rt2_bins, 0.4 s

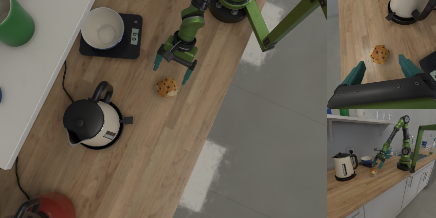R 317 198 105, 41 38 -83, 68 -74 0, 94. Camera 429 404 1081, -5 -10 -99, -93 36 1

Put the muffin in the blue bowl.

0 127 132 127 128 128 131 0
